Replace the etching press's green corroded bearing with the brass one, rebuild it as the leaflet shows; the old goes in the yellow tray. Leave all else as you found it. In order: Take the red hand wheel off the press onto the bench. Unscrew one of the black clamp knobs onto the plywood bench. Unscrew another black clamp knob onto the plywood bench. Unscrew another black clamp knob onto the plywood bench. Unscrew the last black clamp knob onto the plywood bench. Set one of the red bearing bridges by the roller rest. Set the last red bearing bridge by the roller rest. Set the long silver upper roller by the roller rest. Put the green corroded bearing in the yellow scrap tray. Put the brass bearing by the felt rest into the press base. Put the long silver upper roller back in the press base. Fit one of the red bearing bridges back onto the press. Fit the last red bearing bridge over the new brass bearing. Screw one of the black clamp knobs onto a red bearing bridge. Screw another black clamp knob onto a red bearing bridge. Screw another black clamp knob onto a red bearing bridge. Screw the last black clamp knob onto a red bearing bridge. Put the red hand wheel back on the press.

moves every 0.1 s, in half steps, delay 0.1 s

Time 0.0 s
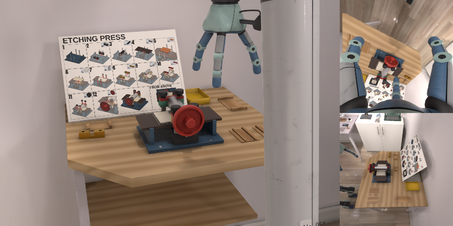C523 R523563450500600500402500479142t500418647i571541647m429541647e562502372

hold
R500496500
R500486500e499486498
R500474500e499472498
R500462500e499462498
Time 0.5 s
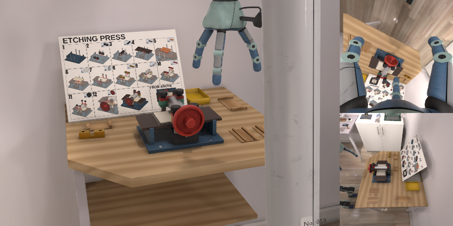C523 R523560450500600501402500479142t500418647i571541647m429541647e562499372

R500454500e499460498
R501448502e500460500
R501450502e498460501
R500456500e500460500
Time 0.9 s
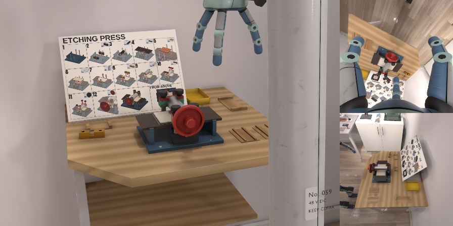C523 R523547450500600501402500479142t500418647i571541647m429541647e562490372

R500460500e500460500
R500460500e500460500
R498460501e500458500
R499458503e500456500
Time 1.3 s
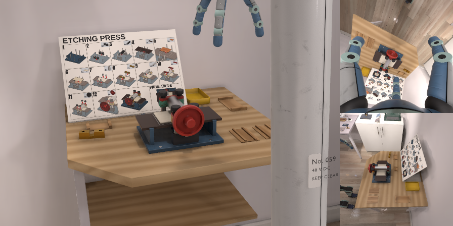C523 R523539450500600501402500479142t500418647i571541647m429541647e562481372

R501458502e499454498
R500456500e501452497
R500456500e501450497
R498458501e501450497
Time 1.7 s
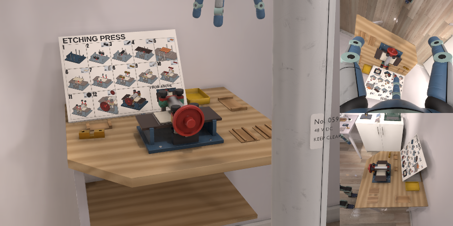C523 R523529450500600501402500479142t500418647i571541647m429541647e562470372

R498464501500500500500e501450497
R500474500e501450497
R502488499e499464498
hold
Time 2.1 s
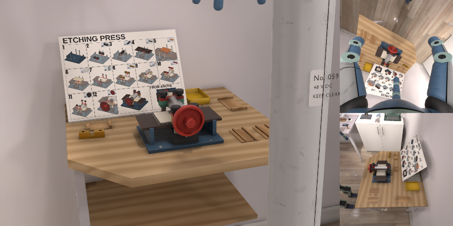C523 R523524451500600501402500479142t500418647i571541647m429541647e562460372

R499504498
hold
hold
hold
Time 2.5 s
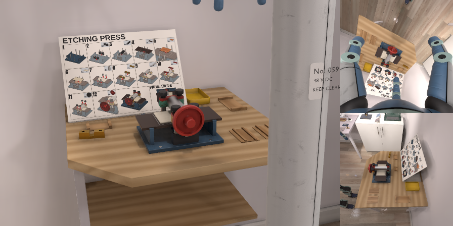C523 R523524450500600501402500479142t500418647i571541647m429541647e562461372

B502499500
R500498500 B509497499
B519493496
B530488494
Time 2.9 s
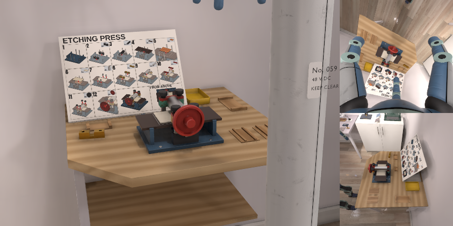C523 R524524455500600501402500479142t500418647i571541647m429541647e562460376

B540483493
B548480492
B553478491
B557477490
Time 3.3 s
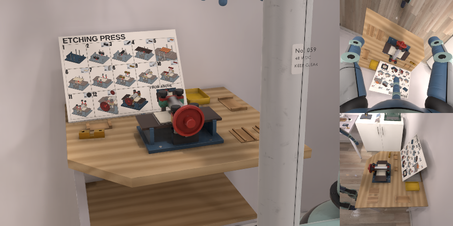C523 R530524477500600501402500482142t500418647i571541647m429541647e567460398

B559476489
B558476489
B555477490
B549480491
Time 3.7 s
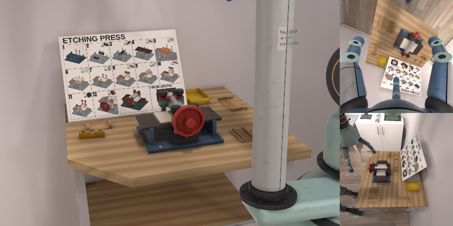C523 R540524506500600501401500485142t500418647i571541647m429541647e574460425

B542483492
B534486494
B524490496
B514494498
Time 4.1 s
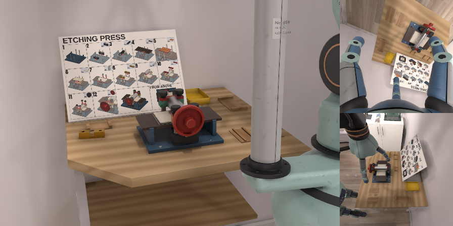C523 R546524524500600500401500487142t500418647i571541647m429541647e578460442

hold
hold
hold
hold
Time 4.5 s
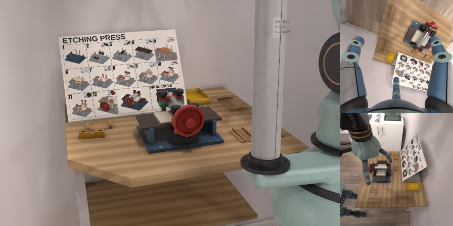C523 R546524523500600501401500487142t500418647i571541647m429541647e578460442

hold
hold
hold
hold
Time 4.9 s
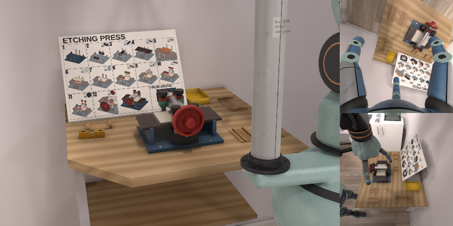C523 R546524524500600501401500487142t500418647i571541647m429541647e578460443

R498508492498496492500t500511500i491495500m509495500
R495518485498490481500t500512500i490494500m510494500
R488534470495484465500t500511500i491495500m509495500
R483550455491476451500t500507499i491495499m509495499
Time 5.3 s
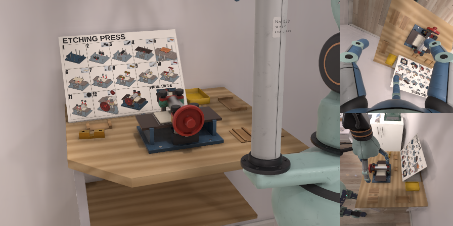C523 R545528520514599499403514480125t500430647i561535647m439535647e576461444

R477562447492470444500t500506500i491495500m509495500
R472570445494466439500t500505500i491495500m509495500
R469574444494462439500t500506500i490494500m510494500
R468578442495458438500t500507500i490494500m510494500
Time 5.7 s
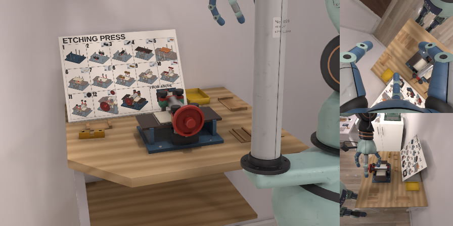C523 R541543508556583503427551455104t500437647i550529647m450529647e565464448

R470578441498456439500t500508500i490494500m510494500
R470576441500456443500t500508500i490494500m510494500
R474572444503454446500t500508500i490494500m510494500
R476568445504452447500t500508500i490494500m510494500
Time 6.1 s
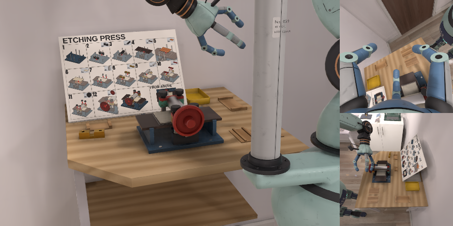C523 R535559496582550529475575438078t500447647i538522647m462522647e545472449

R479564446505450449500t500508500i489494500m511494500
R481560449506448451500t500511500i489494500m511494500
R482558453506446455500t500512500i495497500m505497500
R483556455507446459500t500512500i495497500m505497500
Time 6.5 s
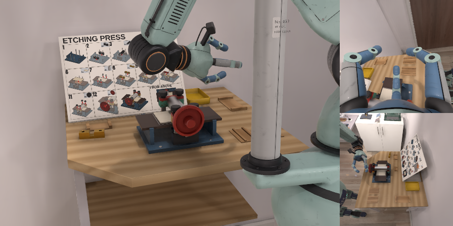C523 R530573484573514567535576446051t500461647i527515647m473515647e524484443

R482554457509446463500t500512500
R480554461506444466500t500509497i486492495m514492495
R474554464503442470500t500504500i499500500m501500500
R471556463502440471500t500502500
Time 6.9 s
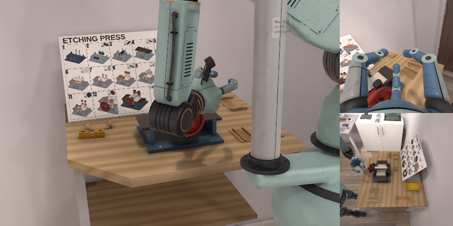C523 R525583477544496590569566470032t500471645i518511645m481511645e507499429

R471552467501446478500i506503502
R483532482499468489500
Rm499500500
R501500502
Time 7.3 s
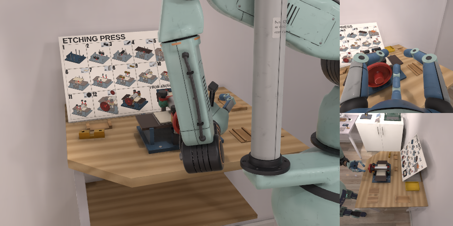C523 R520590473519492598581558489040t500472646i524514647m476514647e501509420

hold
hold
B499500501
B497500511
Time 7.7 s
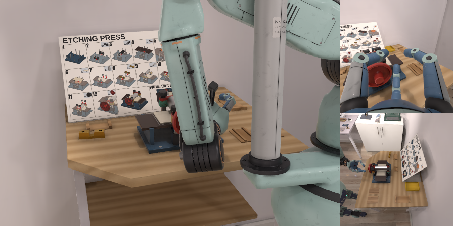C523 R520590473519492598581558489040t500472646i524514647m476514647e502508420

B494499528
B490498542
B489498547
B491499541
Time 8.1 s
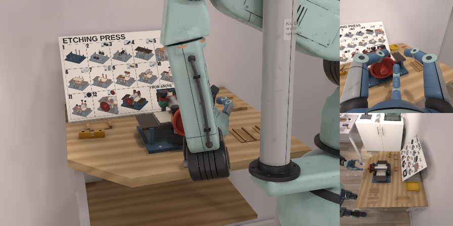C523 R516590462508492599581558498040t500472646i524514647m476514647e504508407

B495500524
hold
hold
hold
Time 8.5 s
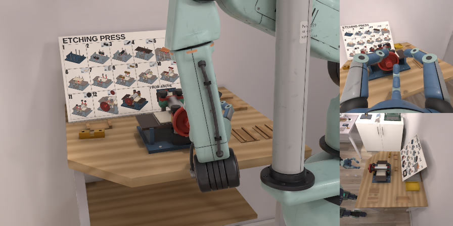C523 R515590458504492600581558501040t500472646i524514647m476514647e505508402

hold
hold
hold
hold
R497510504499494498500
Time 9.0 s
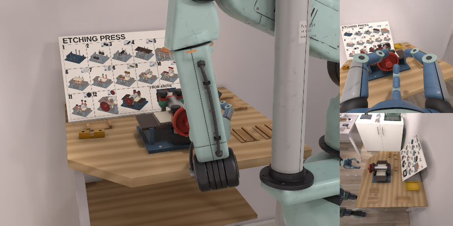C523 R515590458504492600581558501040t500472646i524514647m476514647e505508402

R493522508498488496500
R488540517497480493500
R482554524493472490500
R482554524492470488500
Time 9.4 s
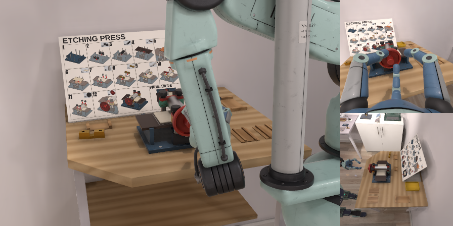C523 R512596460492494600583555510040t500472646i524514647m476514647e501516404

R485546520493474490500
R489530519495482494500
R492516521496490497500
R494506525
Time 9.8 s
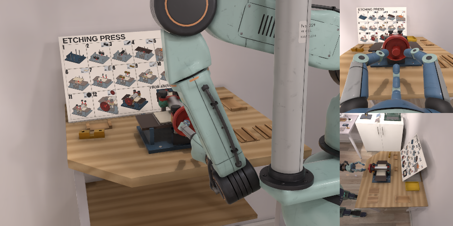C523 R509605466475500597584550521040t500472646i524514647m476514647e498523411

R494502525
hold
R499498503
hold
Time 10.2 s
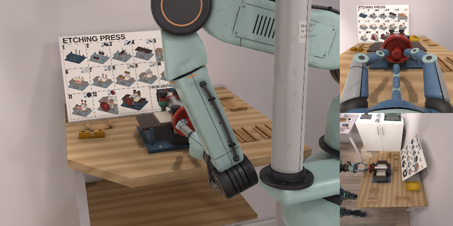C523 R508606469475500597584551522040t500472646i524514647m476514647e498523415

R500500500
R501500502
R500502509499500498500
R497502517
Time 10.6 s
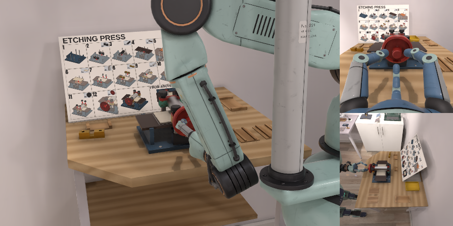C523 R508605469475500597584550522040t500472646i524514647m476514647e498523417

R495502527
R495502531502500499500
R495502527
R497502517
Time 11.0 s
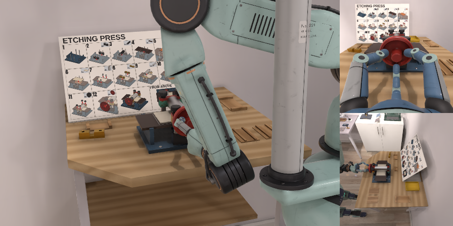C523 R507606475475500597584549522040t500472646i524514647m476514647e498523424

R497500508
hold
hold
Rt500505500i494497500m505497500
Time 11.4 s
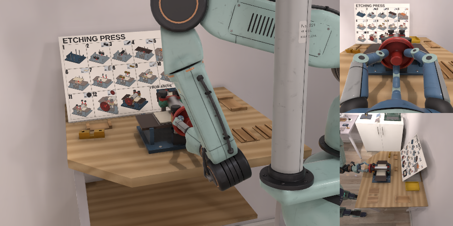C523 R506606477475500597584549522039t500472646i524514647m476514647e498523426

Rt500511500i490495500m510495500
Rt500503500i496498499m503498499
Rt500510496i486492493m514492493
Rt500502500i497498499m503498499
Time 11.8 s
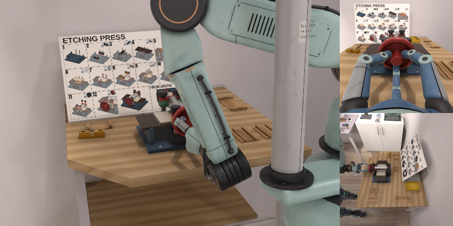C523 R506606477475500597584549522022t500480645i517510645m484509645e498523426

Rt500510497i488493495m512493495
Rt500516493i479488489m519489490
Rt500519490i475486484m523486485
hold
Ri476486484
R500500500t500519490m523486485
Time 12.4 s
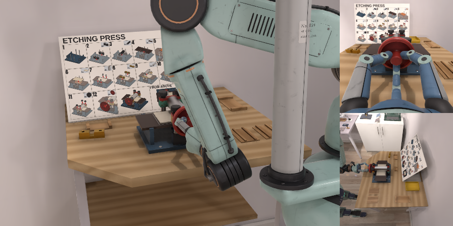C523 R506606477475500597584549522019t500482646i515509646m486509645e498523426

Ri475485483
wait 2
R501500493
R503500488
R505500482t500521489i474484482m525486483
R507500477t500523487i471482479m528484480
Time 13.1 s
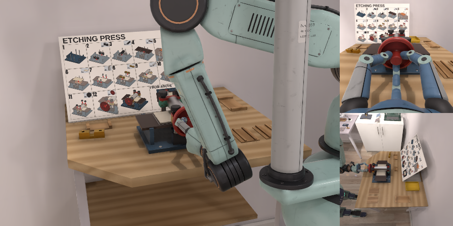C523 R507606474475500597584550522019t500482646i515509646m485508645e498523423

R507498472t500522488i473483481m526485482
R507500477t500517491i479486486m521488487
R503500488m521489487
hold
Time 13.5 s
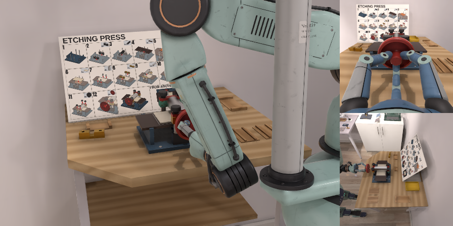C523 R508606470475500597584549522019t500481646i515509646m485508645e497524417

hold
hold
R505500487
R508500474
R503500470498504505500
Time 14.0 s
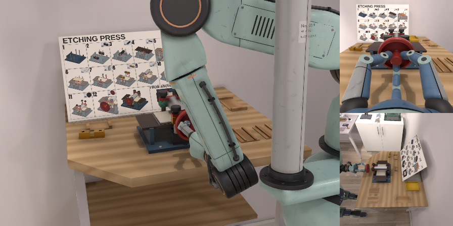C523 R509606468475500597584549522020t500481646i515509646m485508645e497524413

R498502472496512515500
R488504484495522527500
R478506495491532537500
R471506500487542548500
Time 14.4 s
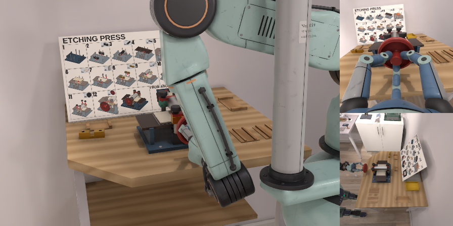C523 R507607464490501600575565507020t500481646i515509646m485508645e498521408

R469504499484548556500t500518491i478485485m522488486
R471504498483548559500t500521489i475483482m525486483
R471504500483548559500t500523487i472482479m528484480
R474504501484548556500t500524486i471481478m529484479
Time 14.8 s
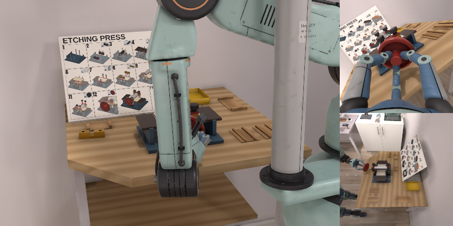C523 R502608463520514597543588479019t500482646i515509646m485508645e501513413

R474502501483550554500
R471502500482550557500
R472502502482550557500
R473500504483552554500
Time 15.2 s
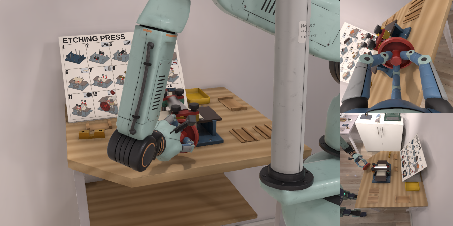C523 R496610463545543578484590460019t500482646i515509646m486509645e506505421

R473500504485552553500
R470500503485552553500
R470500503485554553500
R471500505484556551500
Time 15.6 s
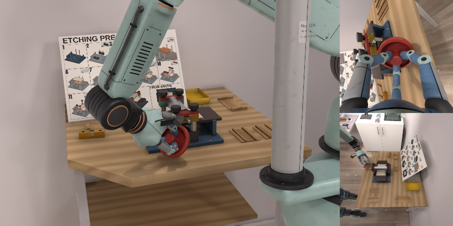C523 R490611463549567555440572465019t500482646i515509646m486509645e511498430

R469502505484556551500
R469506504485558549500
R470508503484558547500
R470510503484560547500
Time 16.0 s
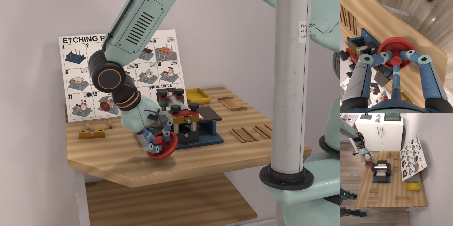C523 R483613463537589527409540494019t500482646i515509646m486508645e518492439

R472514502485560544500
R474516501487560544500
R478520499487556539500
R482522500489542529500
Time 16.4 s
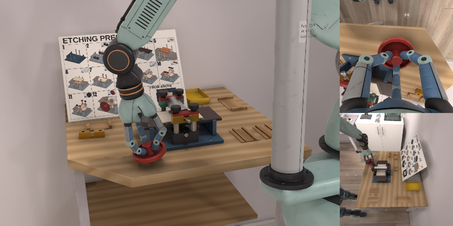C523 R475617463509600504408507540019t500482646i515509646m486508645e524488445

R491524500493528519500
R497524499496514511500
R502520499
R502512499
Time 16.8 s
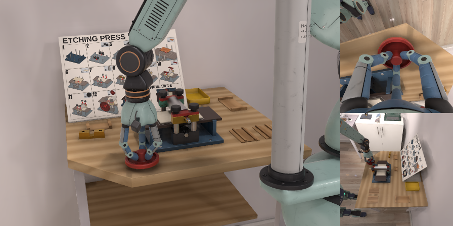C523 R473622463500600500414500551019t500482646i515509646m486508645e524490447

hold
hold
hold
Rt500513494i484489491m515491491
Rt500499500i499500500m501500500
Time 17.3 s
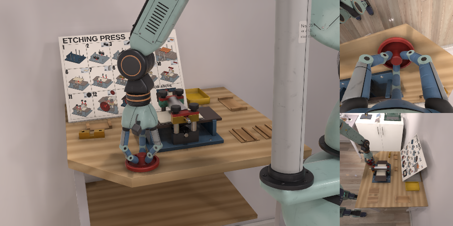C523 R473622462500600500414500551019t500482646i515509646m486509645e524490447

Rt500498500i502501500m498501500
Rt500496500i503502500m497502500
Rt500493500i507504500m493504500
Rt500493500i507504500m492505501
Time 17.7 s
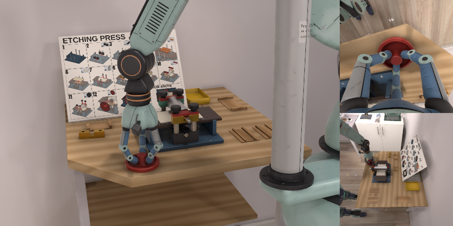C523 R473622462500600500414500551026t500478646i518511646m483510646e524490447

Rt500496500i505503500m494503501
hold
hold
hold
R500488500
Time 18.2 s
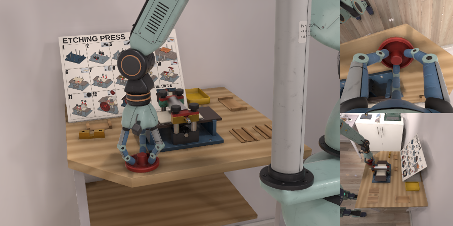C523 R473622462500600500414500551039t500472646i524514646m476513646e524490447

R500470500500504500500m501500500
R505444502500526500500t500504499i494496498m507496498
R512424507500552500500t500499500i500499500m501500500
R521416517500576500500t500506498i492495497m508495497
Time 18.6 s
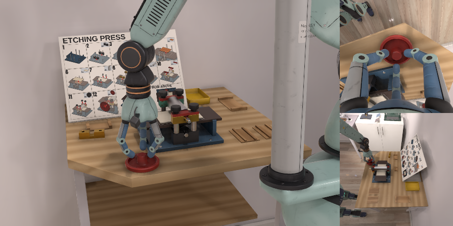C523 R474613463499600500422500562034t500474646i522513646m479512646e530483445

R532420525499594498500t500499501i502501501m497502501
R541434531499602498500
R546450536499604498500
R549462539501604497500
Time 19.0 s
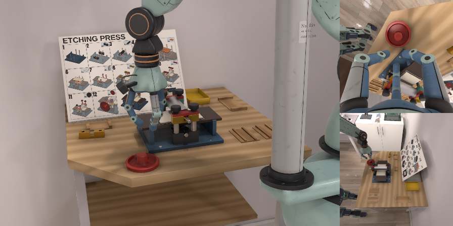C523 R482597469499600500482500598035t500474646i522512646m478513646e542474445

R552472540501604497500
R553480542500604500500
R554486541500606500500
R553492542501604497500
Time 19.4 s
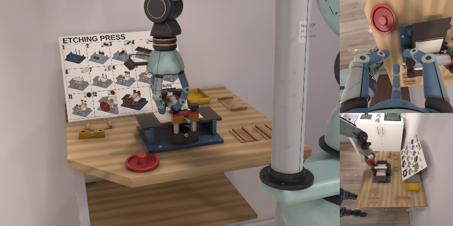C523 R495591479499600499566501575037t500473647i523513646m477513646e551470446

R552496540501604497500
R546498538501604497500
R545502534501604497500
R537504527502598499500
